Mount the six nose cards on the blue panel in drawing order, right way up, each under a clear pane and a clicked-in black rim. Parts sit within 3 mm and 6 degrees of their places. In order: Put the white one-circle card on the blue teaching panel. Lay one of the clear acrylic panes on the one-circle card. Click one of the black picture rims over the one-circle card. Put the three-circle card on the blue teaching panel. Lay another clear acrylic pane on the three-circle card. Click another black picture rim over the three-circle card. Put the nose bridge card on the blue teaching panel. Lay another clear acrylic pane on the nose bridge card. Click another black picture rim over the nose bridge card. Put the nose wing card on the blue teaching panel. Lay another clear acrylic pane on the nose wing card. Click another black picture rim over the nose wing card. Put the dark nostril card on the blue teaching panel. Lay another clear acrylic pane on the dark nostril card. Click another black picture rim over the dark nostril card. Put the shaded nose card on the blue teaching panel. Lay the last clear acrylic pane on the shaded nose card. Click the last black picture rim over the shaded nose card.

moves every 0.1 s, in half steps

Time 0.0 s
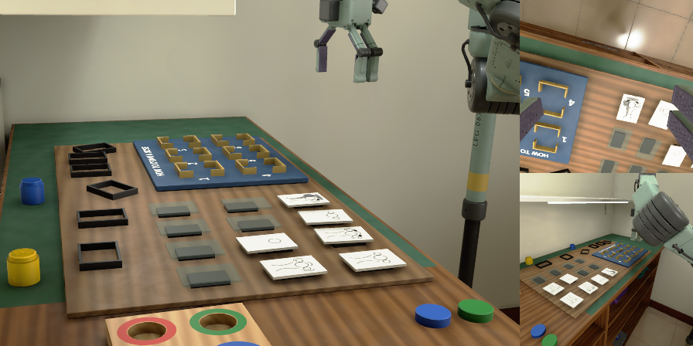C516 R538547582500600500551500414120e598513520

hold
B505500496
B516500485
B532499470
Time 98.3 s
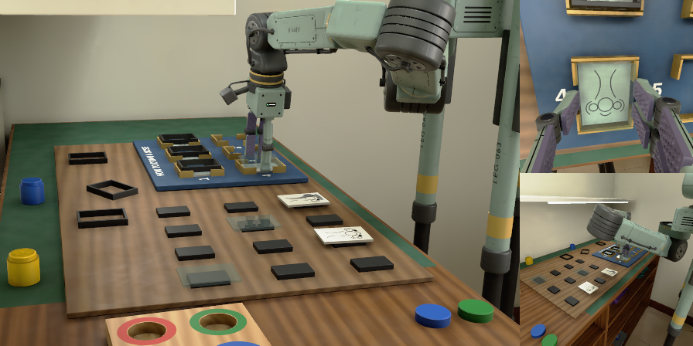C516 R503589600495599516473483595055e556521515

R501504498500500500500
R500500500
R500500500
R500500500500500500515
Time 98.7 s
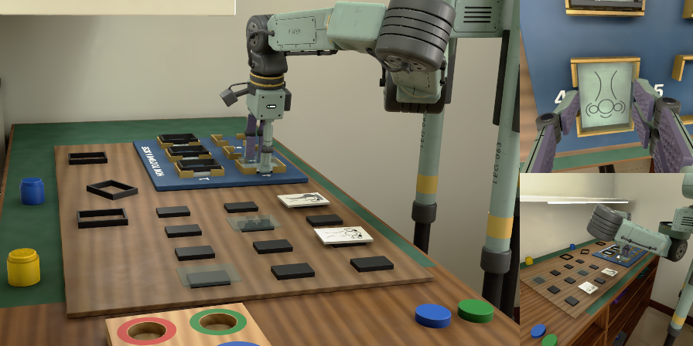C516 R503590599495599517473483595055e556522514

hold
hold
hold
hold
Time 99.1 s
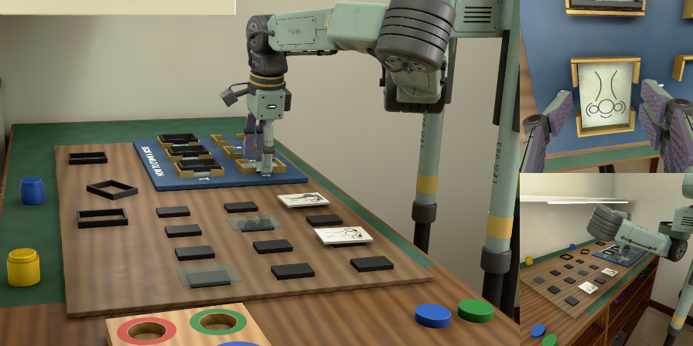C516 R503590599495599517473483595070e556522514

hold
R500496500
R498480499
R493466493
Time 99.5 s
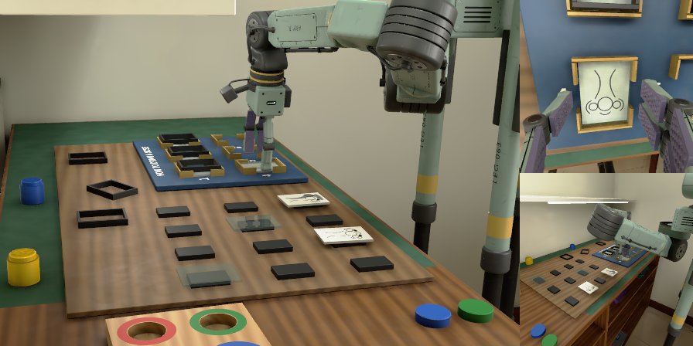C516 R502587599495599517473483595070e556521515

R472466467497500501500
R448474441496500499500
R434486427495500497500e498512496
R430496422494500498500e493514496
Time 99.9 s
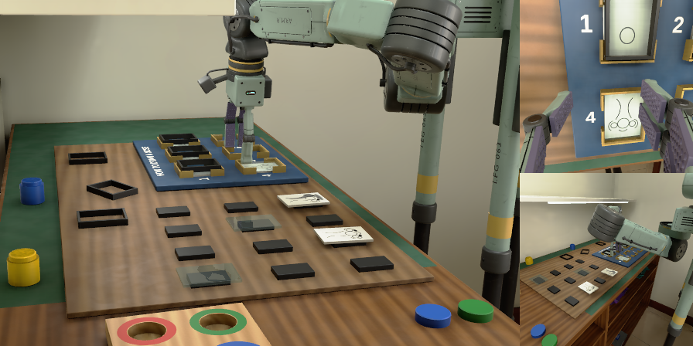C516 R492583587497599514473486595070e558521514

R428500418494500498500e487512498
R428502418491500499500e483508500
R428510418491500499500
R428516418493500500500
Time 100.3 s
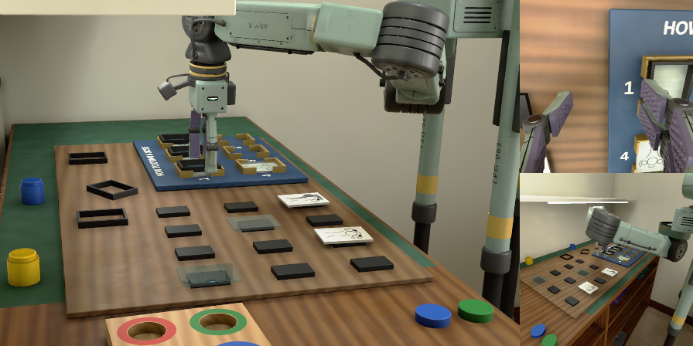C516 R476584569498600509472490596070e554524514

R429520419493500500500
R429522419493498500500
R428520418493498500500
R426516419493500500500
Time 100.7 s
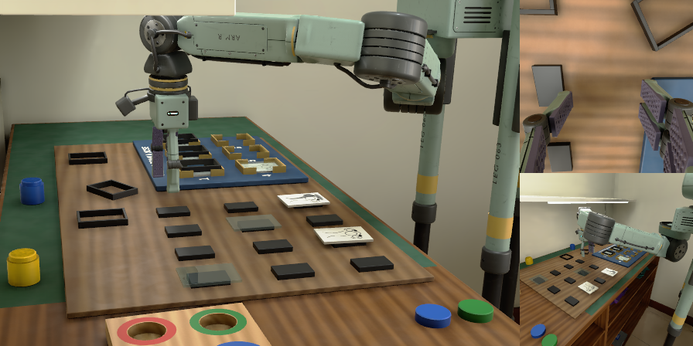C516 R462588552499600506472494596070e547527515

R426510419493500500500
R428504418493500500500
R430500422493500500500
R432502425493500500500
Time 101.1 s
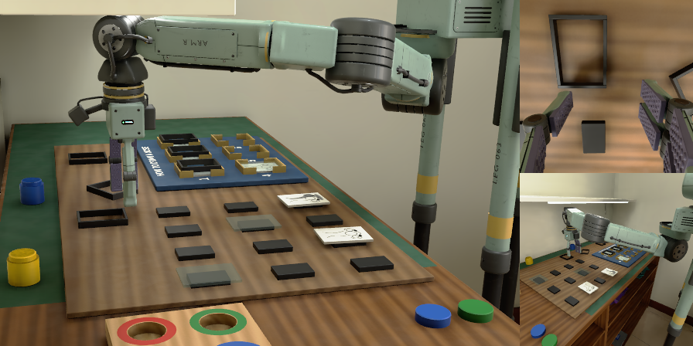C516 R447588535500600502472498596070e537530518

R446504440
R461504457
R480500479
hold
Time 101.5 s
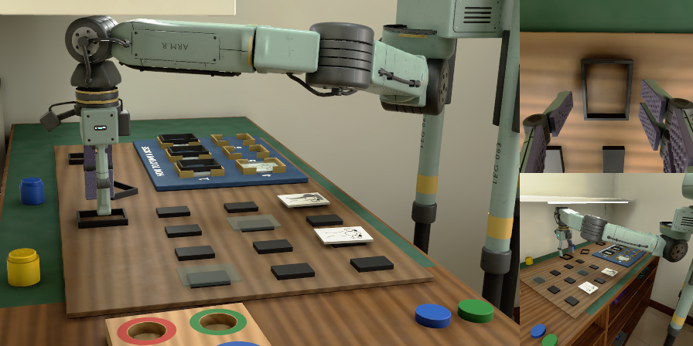C516 R440589527501600501472500596070e530531521

R497500501
hold
R500502500
R500508500
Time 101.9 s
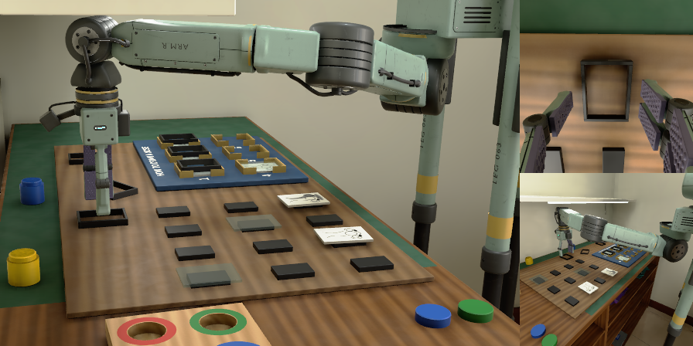C516 R440589527500600500472500596070e530531521

R500516500
R499522502499502502500
R501520503
R502512501
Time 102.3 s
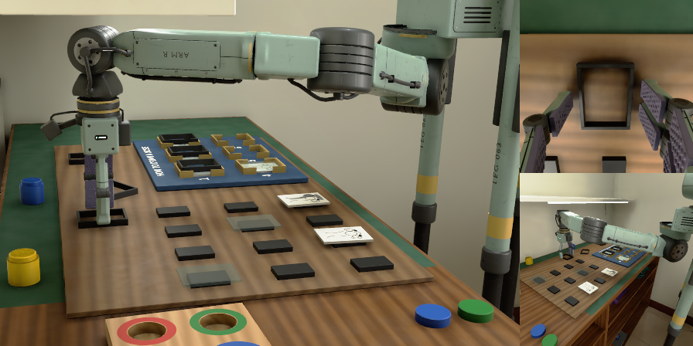C516 R440593528499600499473500596070e531533521

hold
hold
hold
R500500500500500500476
hold
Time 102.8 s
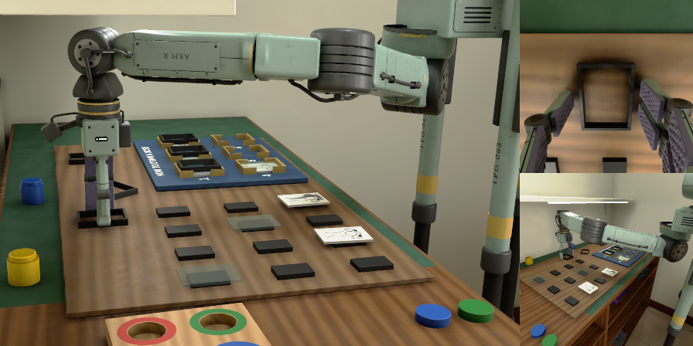C516 R440594528499600499473500596066e531533521

hold
hold
hold
hold
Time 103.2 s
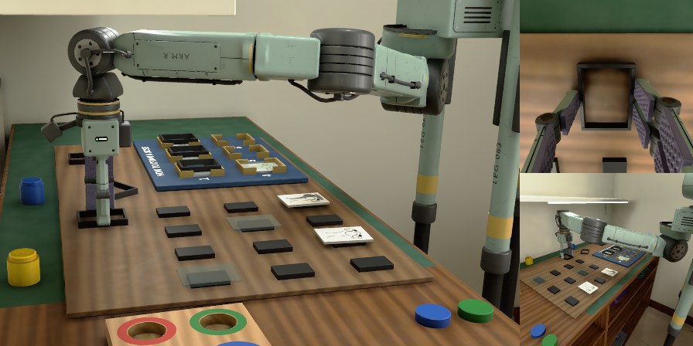C516 R440594528499600499473500596055e531533521

hold
hold
hold
hold
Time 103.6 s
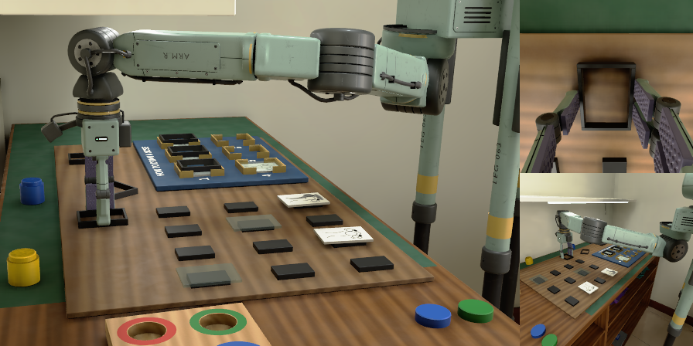C516 R440593528499600499473500596055e531533521

R502490501
R502474504501500498500
R517466521
R541474550
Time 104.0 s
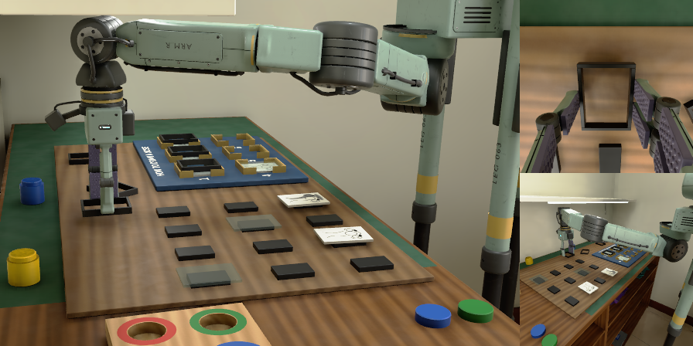C516 R443589531500600500472500596055e532531521

R563486571
R569494580
R571498581
R571500581
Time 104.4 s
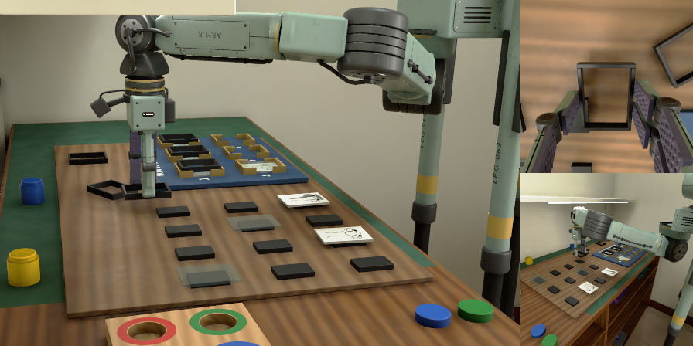C516 R457587547499600499473501596055e541526517

R573496585
R571490584
R571482584
R571480581e514488500
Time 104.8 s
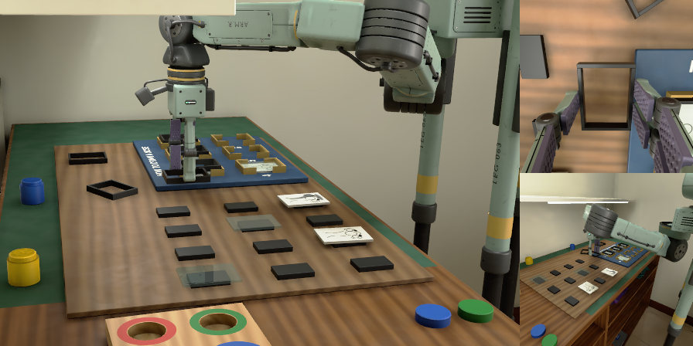C516 R472585565499600499473501596055e548522517

R572482582e504514493
R571488584e496518495
R570494583
R571496584
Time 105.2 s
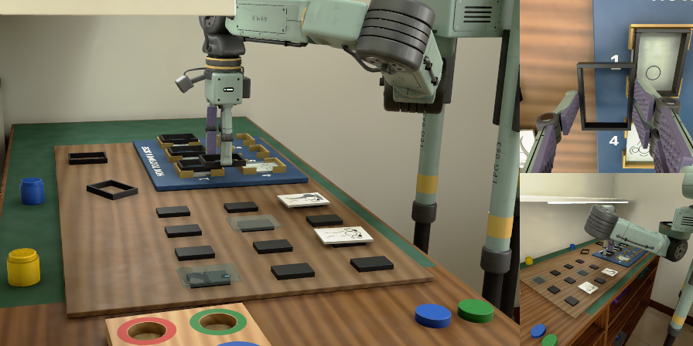C516 R487582582500600499472501596055e549522516

R571500584e483488510
R568504582e467514507
R559510571e461520508
R545516552e468512508
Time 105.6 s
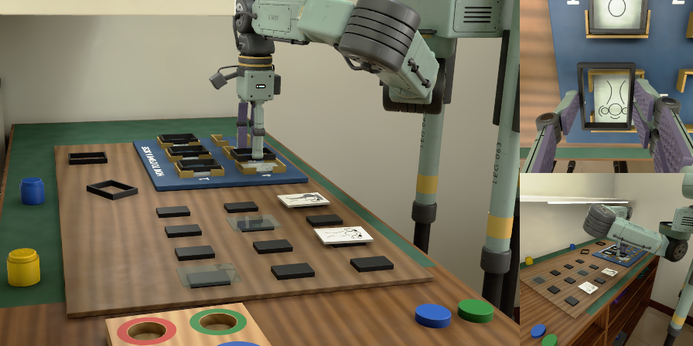C516 R500584597500600499473501596055e544522518

R526512529e481504507
R513506513
R502502504501500498500
hold
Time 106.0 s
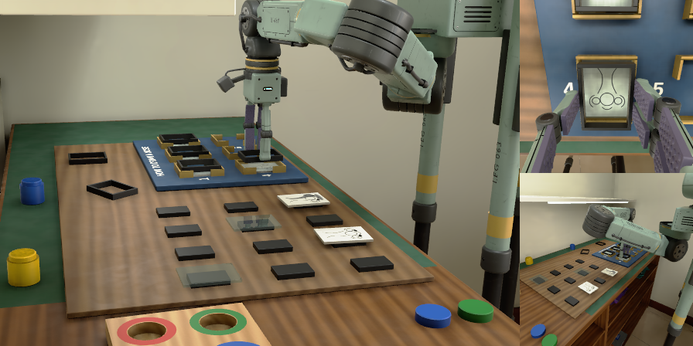C516 R502585600501600500472500596055e541523519

hold
hold
R500504500
R500508500
R500512500
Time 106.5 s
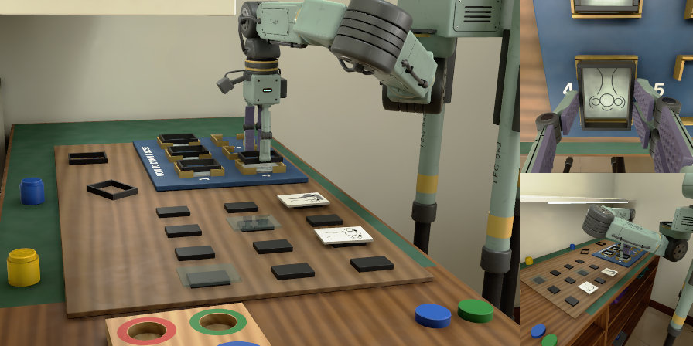C516 R502586600501600500472500596055e541523519

R500514500
R500516500
R500516500
R500520500
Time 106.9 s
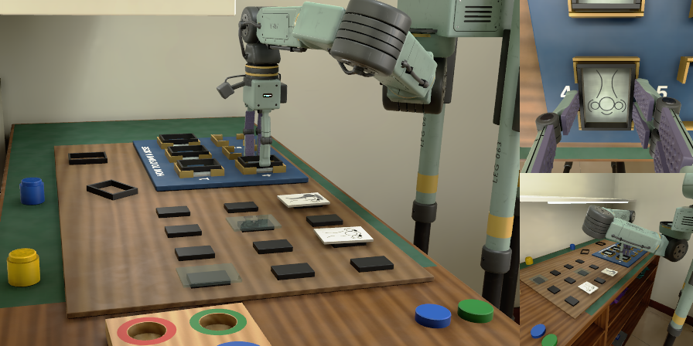C516 R502588600500600500472500596055e541524518

R500530500500500500500
R500532500
hold
hold
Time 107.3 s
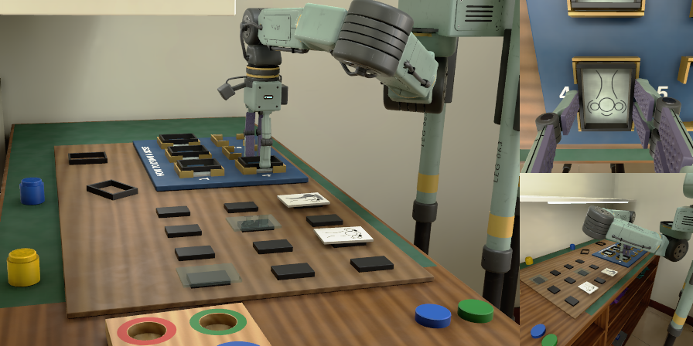C516 R502589600499600501472499596055e541524518

R500512500
R500498500
R499496502
R499494502
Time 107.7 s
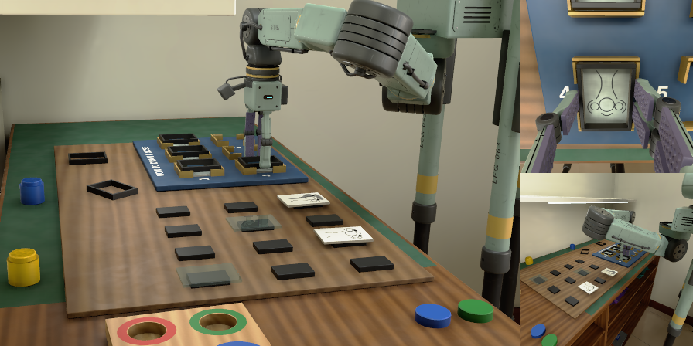C516 R502589600500600501472499596055e541524518

hold
hold
R498494499498500499515
hold
hold
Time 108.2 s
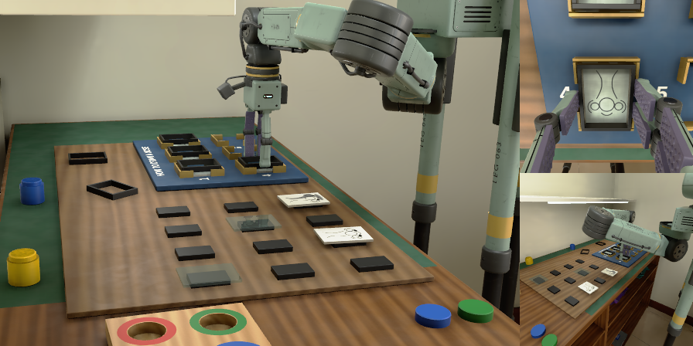C516 R502588600500600501472499596059e541524518

R500500500
hold
hold
R501492498
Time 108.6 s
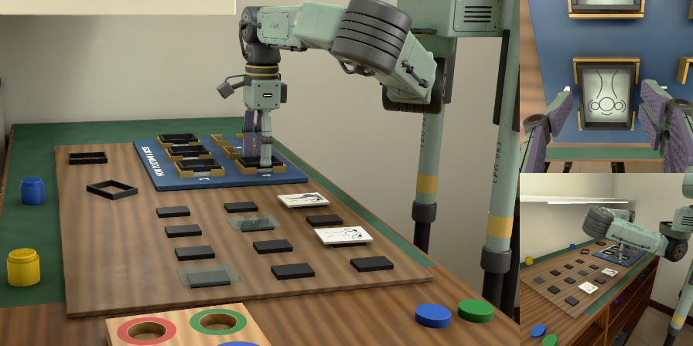C516 R502588600500600500472500596070e541524518

R503476492
R510470471
R521476440500502500500
R532488413
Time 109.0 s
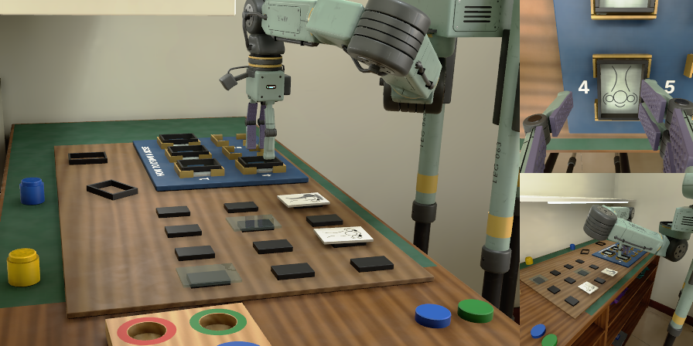C516 R505583594500600500473500596070e550524515

R534496402e614548463
R536500399498502499500e618550471
R535500401
R536500399498502499500
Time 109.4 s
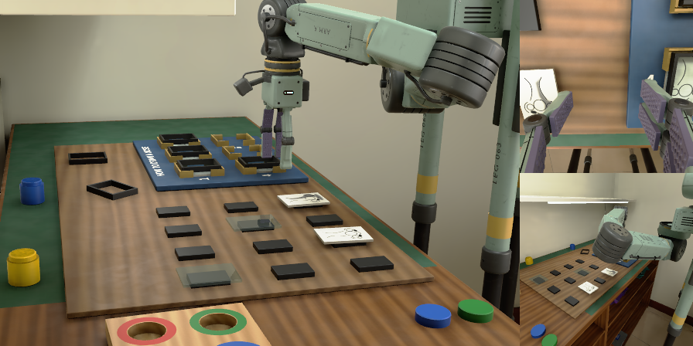C516 R512582573500600500474500597070e575534509

R536500399498502499500e621508509
R536500396498502499500e619496520
R536498396498502499500e613482530
R536500396498502499500e598496530
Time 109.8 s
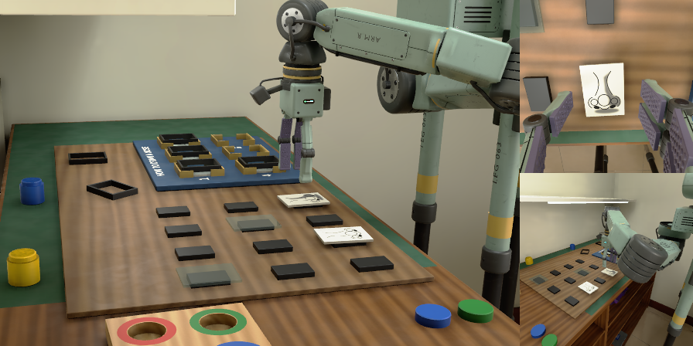C516 R520582552500600500475500597070e600535512

R535500401498502499500e586486534
R535500401498502499500e573484535
R535498401
R535504401497502501500
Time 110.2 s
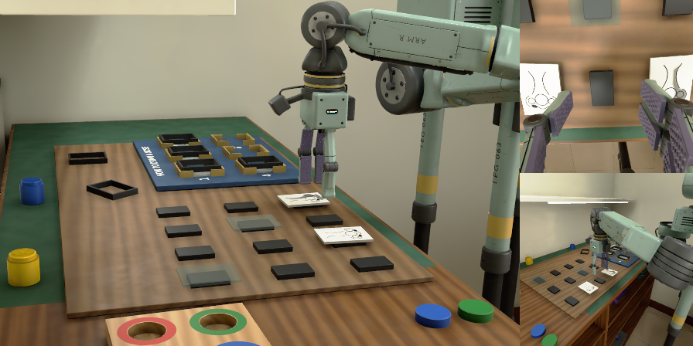C516 R527582531501600500477500597070e616534519

R532516406
R526526421
R518530447
R510524471
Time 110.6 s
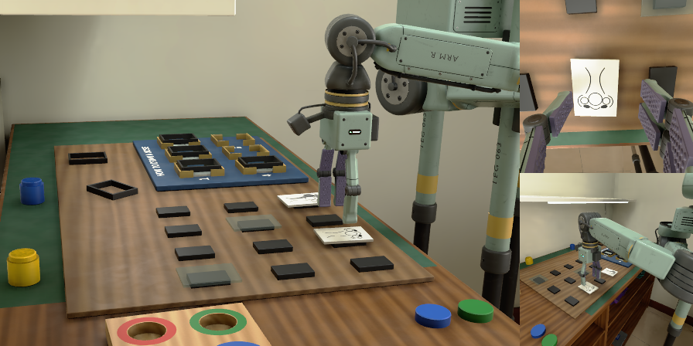C516 R533587514500600500478500597070e622540522

R502512489
hold
R499500502500502500500
R500500500
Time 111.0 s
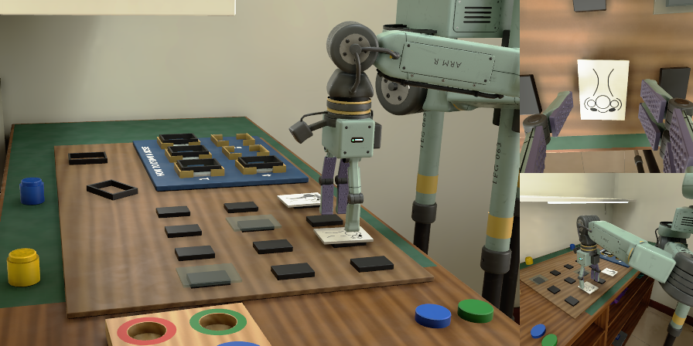C516 R534588513500600499478501598070e623540522

hold
hold
R499512497
R502522494
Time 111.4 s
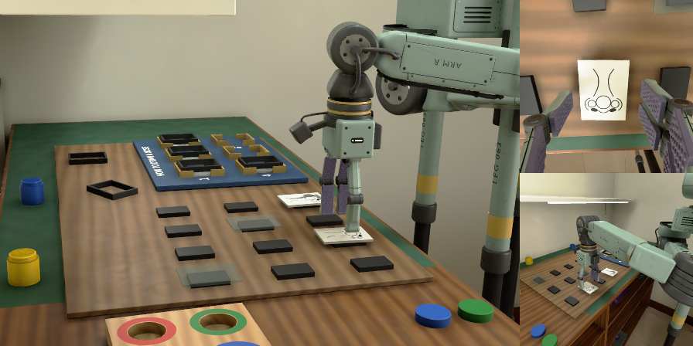C516 R534589512500600499478501598070e623541522

R502526494502502501500
R501522498
R500514500
hold
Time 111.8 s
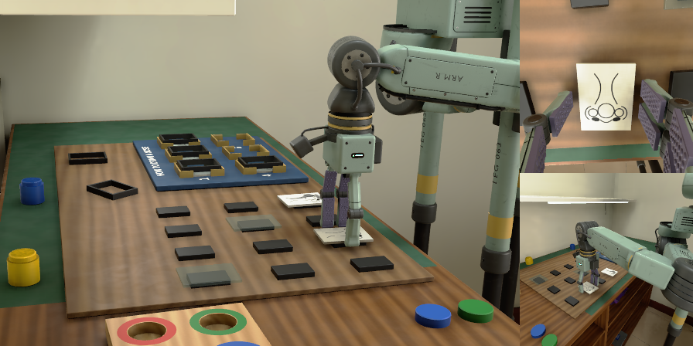C516 R534593512500600500479500598070e623544522

hold
hold
R500500500500500500482
hold
hold
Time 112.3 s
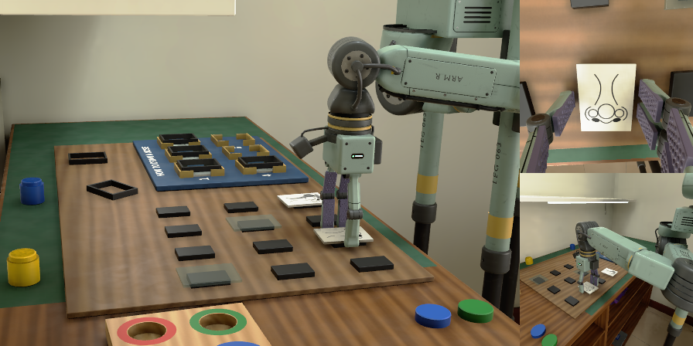C516 R534593512500600500479500598063e623544522

hold
hold
hold
R500500500500500500494
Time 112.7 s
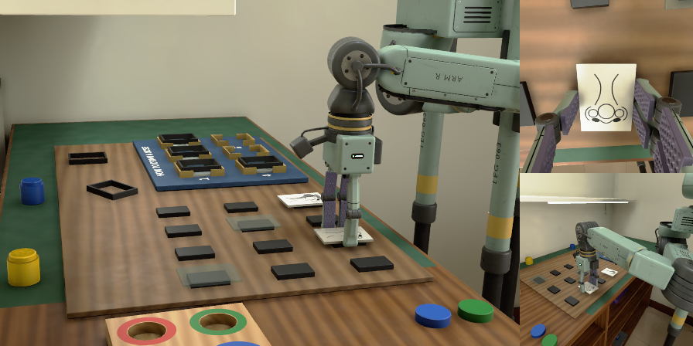C516 R534593512500600500479500598055e623544522

hold
R500488500
R500470500
R494454516
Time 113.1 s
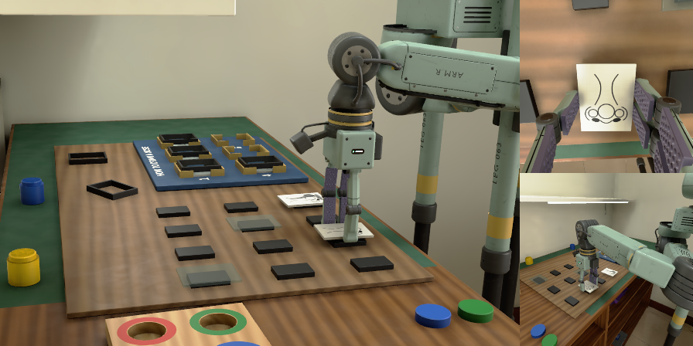C516 R534591512500600500479500598055e623542522

R483448547503498499500
R473460576
R467482596504498501500
R464496608507498500500
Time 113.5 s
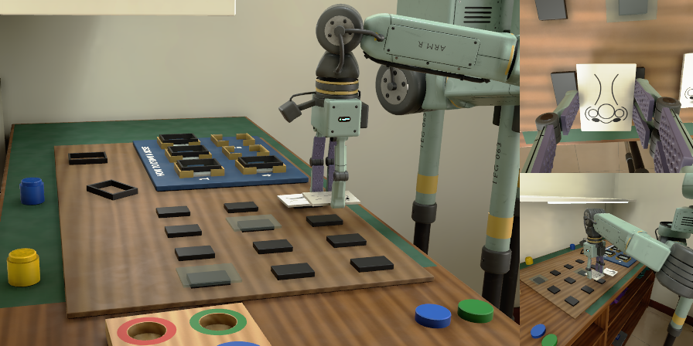C516 R529583526500600501478499598055e618536520

R465502606509498501500
R464502608508498503500
R462500610508498503500
R462500610506498502500
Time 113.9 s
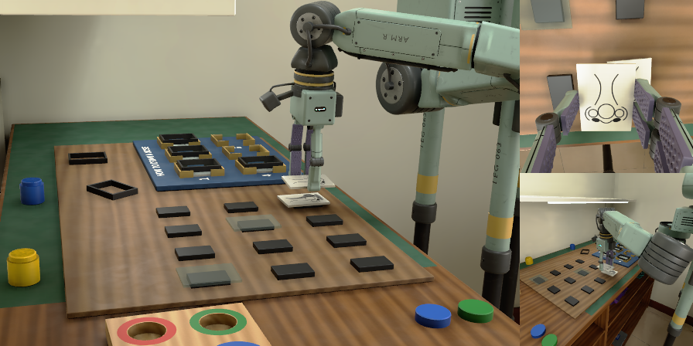C516 R522583548499600505477494597055e607531516

R462500610506498502500
R464502608508498503500
R462502610508498503500
R461500611508498503500
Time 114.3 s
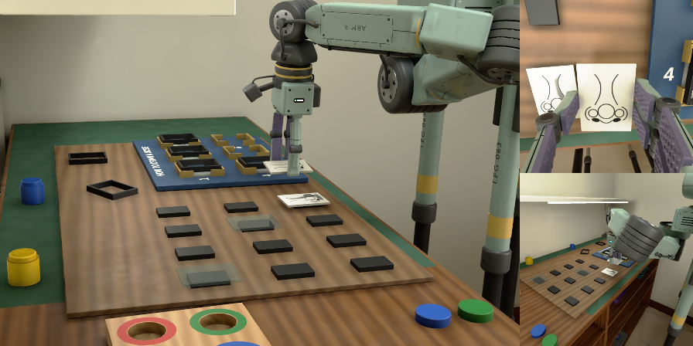C516 R514583571498600509475491596055e588524513

R462500610508498503500
R464500608508498503500e380490503
R462500607506498502500e369504506
R462500607506498502500e362516516
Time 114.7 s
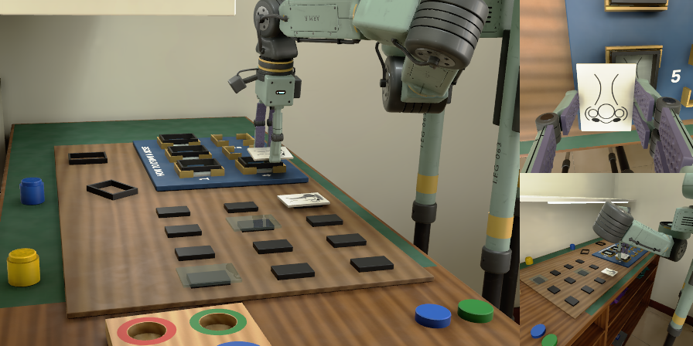C516 R506583594497599513474487596055e562520514

R461500609508498503500e362518530
R462502607508498503500e377500543
R463506605506498502500e380504550
R469510593e391518547
